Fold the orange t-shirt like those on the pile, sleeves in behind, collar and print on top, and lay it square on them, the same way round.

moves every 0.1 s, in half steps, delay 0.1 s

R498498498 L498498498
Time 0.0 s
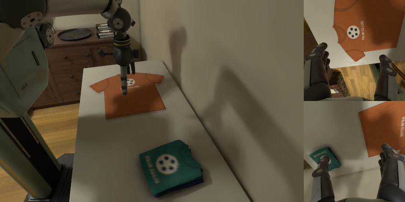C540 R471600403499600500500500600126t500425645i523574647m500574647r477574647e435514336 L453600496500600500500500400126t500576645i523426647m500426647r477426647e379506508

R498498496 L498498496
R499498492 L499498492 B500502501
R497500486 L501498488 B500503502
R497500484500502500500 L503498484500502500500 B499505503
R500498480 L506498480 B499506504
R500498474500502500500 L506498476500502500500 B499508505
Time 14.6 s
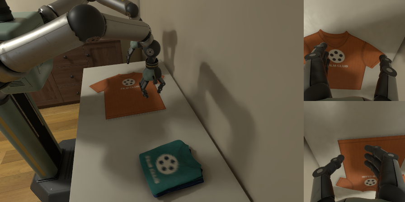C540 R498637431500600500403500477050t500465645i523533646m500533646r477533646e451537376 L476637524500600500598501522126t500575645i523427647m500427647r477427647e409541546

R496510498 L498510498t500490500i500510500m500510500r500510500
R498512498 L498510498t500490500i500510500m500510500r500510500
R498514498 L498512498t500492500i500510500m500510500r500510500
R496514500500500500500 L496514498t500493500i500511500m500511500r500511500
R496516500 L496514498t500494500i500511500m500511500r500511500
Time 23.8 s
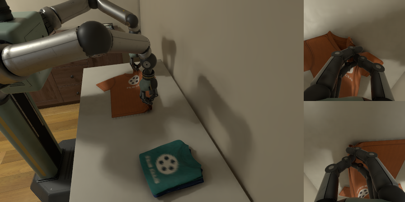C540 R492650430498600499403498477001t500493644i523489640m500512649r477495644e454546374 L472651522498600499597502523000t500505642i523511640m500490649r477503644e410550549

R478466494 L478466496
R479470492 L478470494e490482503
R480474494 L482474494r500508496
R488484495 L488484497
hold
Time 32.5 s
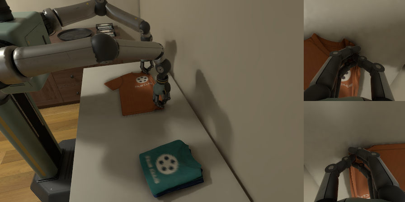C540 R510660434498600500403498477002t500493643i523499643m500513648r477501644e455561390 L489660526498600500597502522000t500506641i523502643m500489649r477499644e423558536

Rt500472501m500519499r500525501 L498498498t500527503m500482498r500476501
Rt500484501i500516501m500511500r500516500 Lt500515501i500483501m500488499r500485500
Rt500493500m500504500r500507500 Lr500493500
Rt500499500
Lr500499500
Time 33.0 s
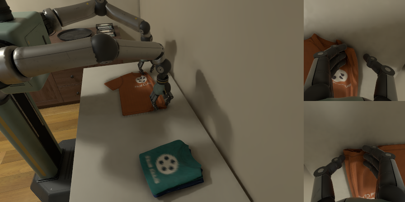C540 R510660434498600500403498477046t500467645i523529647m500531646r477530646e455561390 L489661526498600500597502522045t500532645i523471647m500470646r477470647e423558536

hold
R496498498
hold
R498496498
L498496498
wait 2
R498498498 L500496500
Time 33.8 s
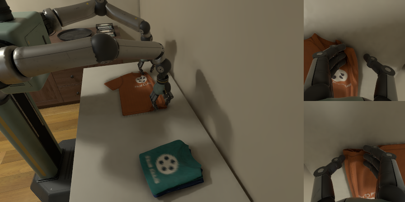C540 R510660434498600500403498477045t500467645i523530647m500531646r477530646e455561390 L490660526498600500597502522045t500533645i523470647m500470646r477470647e423558536

R498496498
hold
R498498498
hold
L498496498
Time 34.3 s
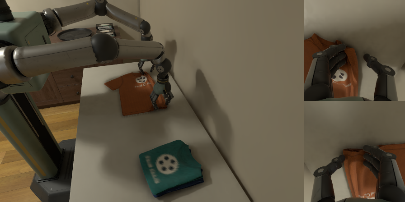C540 R510659434498600500403498477045t500467645i523530647m500531646r477530646e455561390 L490660526498600500597502522045t500533645i523470647m500470646r477470647e423558536

hold
R496496498
hold
hold
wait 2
R500494498 L504498500
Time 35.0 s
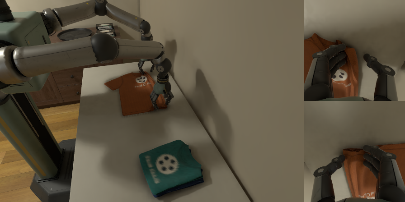C540 R510659434498600500403498477045t500467645i523530647m500531646r477530646e455560390 L490660526498600500597502522045t500533645i523470647m500470646r477470647e423558536

R500490498 L512496501
R500486498 L516498501
R500486498 L516498501
R500484498 L518496502
R498482498 L518494502
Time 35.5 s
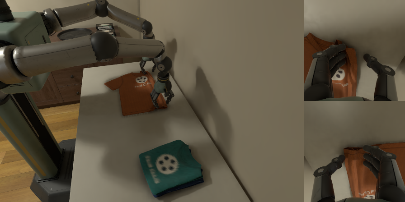C540 R511657435498600500403498477045t500467645i523530647m500531646r477530646e455559391 L493660527498600500597502522045t500533645i523470647m500470646r477470647e425559532

R498480498 L516488503
R498480496 L512482501
R496480498 L506474501
R494480498 L500470498
R492478497 L496468498
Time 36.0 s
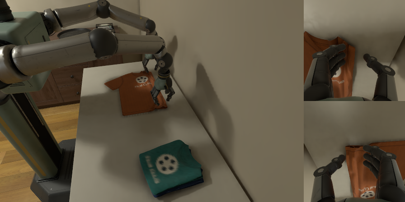C540 R511652435498600500403498477045t500467645i523530647m500531646r477530646e454557391 L498656528498600500597502522045t500533645i523470647m500470646r477469647e428559528

R492478497 L492470497
R492478497 L488470497
R490478497 L486470497
R490478495 L484472497
R488478495 L482474494
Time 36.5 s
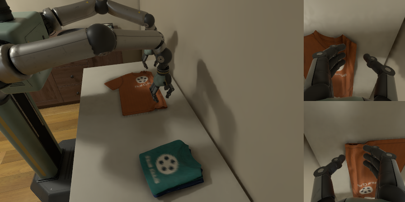C540 R510647434498600500403498477045t500467645i523530647m500531646r477530646e454553389 L496648528498600500597502522045t500533645i523470647m500470646r477469647e426553530

R486480495 L478476494
R488480495 L476476494
R486482497 L474478494
R486484495 L474478494
R484486495 L474482494
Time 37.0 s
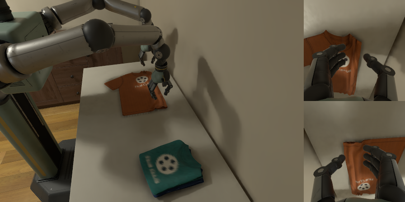C540 R507641434498600500403498477045t500467645i523530647m500531646r477530646e454548385 L491642527498600500597502522045t500533645i523470647m500470646r477469647e421549535

R484486495 L474484494
R482486496 L474486494
R482488494 L476488494
R482490494 L476488494
R484490495 L476488494
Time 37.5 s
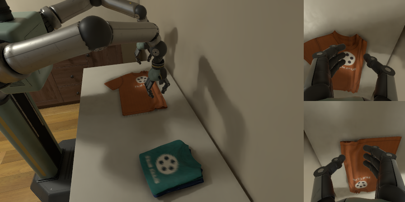C540 R503638433498600500403498477045t500467645i523530647m500531646r477530646e453545381 L485639525498600500597502522045t500533645i523470647m500470646r477469647e416546540

R484492495 L478490494
R484492495 L480492494
R484494495 L480494494
R486496495 L482494494
R490496497 L488496497
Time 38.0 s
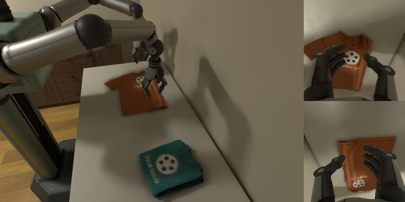C540 R500636432498600500403498477045t500467645i523530647m500531646r477530646e453543378 L480637524498600500597502522045t500533645i523470647m500470646r477469647e412544544

hold
hold
hold
R490502497 L490500495i500501500
R482502494t500505500i500497500m500497500r500498500 L483500493t500495499i500503499m500502500r500503500
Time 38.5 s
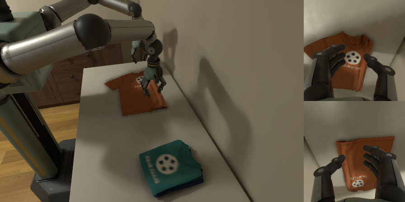C540 R499636432498600500403498477045t500467645i523530647m500531646r477530646e453543377 L478637524498600500597502522045t500533645i523470647m500470646r477469647e412544545

R478502494t500501500i500499500m500499500r500499500 L479500492t500499500i500502500m500501500r500501500
R476504494t500503500i500498500m500498500r500498500 L477502492t500497500i500502500m500501500r500502500
R474506496t500501500i500500499 L477504492t500490498i500506499m500505499r500505499
R474506496i500500499 L477506492t500499500i500501500m500501500r500501500e491498507
R474508494i500501500 L474508494i500498500
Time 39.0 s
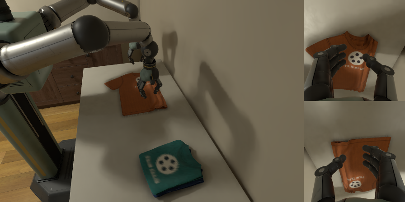C540 R493637431498600500403498477041t500470645i523528647m500529646r477529646e453543373 L473638522498600500597502522040t500529644i523473646m500471646r477472646e409544548

R472510494 L475508492
R470512493 L475510492t500503501
R472512494 L475512492
R472514496i500499500 L475514492
R472514496 L475514492
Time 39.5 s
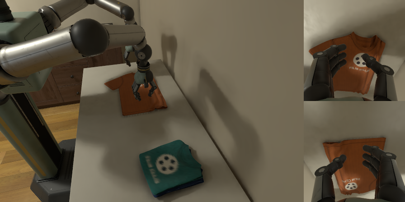C540 R486641430498600499403498477040t500470645i523529646m500529646r477528646e454544368 L467641520498600500597502522040t500530645i523472646m500472646r477472646e406545551

R472516496 L475516492
R472518496 L477520492
R472520496 L479522492
R474524496 L478522494
R478524496e502508498 L480524494
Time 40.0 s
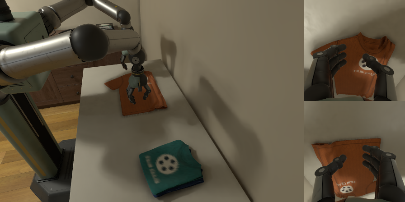C540 R479646429498600499403498477040t500470645i523528646m500529646r477528646e454547365 L461646519497600500597503522041t500530645i523472646m500472646r477472646e403548554

R480522496 L484524495
R482522496 L486524495
R486524497 L488522495
R488524495 L490522497
R490524495 L492522497
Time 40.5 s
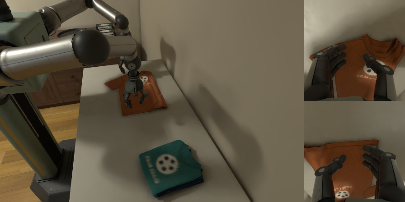C540 R474653428498600499403498477040t500470645i523528646m500529646r477528646e455550364 L457653517497600500597503522041t500530645i523471646m500472646r477472646e403552555

R492522497 L494520498
R494520498 L496520498
R496518498 L498518498
R500516498 L498514498
R500514498 L498512498
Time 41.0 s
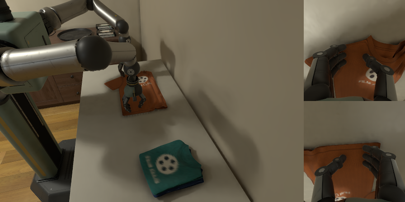C540 R473659428498600499403498477040t500470645i523528646m500529646r477528646e456554364 L456660517497600500597503522041t500530645i523471646m500472646r477472646e404555555

R498512498 L498510500
R498508500 L498506500500500498500
R498504500 L498504498e504498496
R498502498 L498504498
R498504498 L498504498
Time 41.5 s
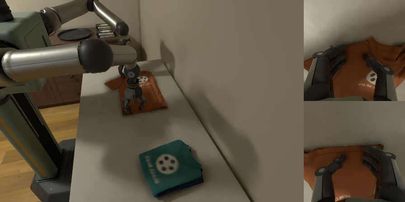C540 R473662428498600499403498477040t500470645i523528646m500529646r477528646e456556365 L456663517498600500597502522041t500530645i523471646m500472646r477472646e404556555

hold
Rt500499500
Lr500499500
hold
Rt500501500i500499500m500499500 Lt500499500i500501500m500501500r500501500
Rt500504500i500496500m500495500r500496500 Lt500496500i500504500m500504500r500504500
hold
Rt500504500i500496500r500496500 Lt500496500i500504500m500504500r500504500
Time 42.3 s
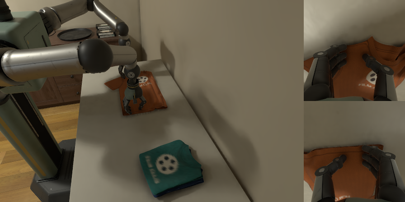C540 R473662428498600499403498477037t500471645i523526646m500526646r477526646e456556365 L456663517499600500597501522037t500529645i523473646m500474646r477474646e404556555

Rt500504500i500496500m500496500r500496500 Lt500496500i500504500m500504500r500504500
Rt500504500i500496500m500496500r500496500 Lt500496500i500504500m500504500r500504500
Rt500504500i500496500m500496500r500496500 Lt500496500i500504500m500504500r500504500
Rt500504500i500496500m500496500r500496500 Lt500496500i500504500m500504500r500504500
Rt500504500i500496500m500496500r500496500 Lt500496500i500504500m500504500r500504500
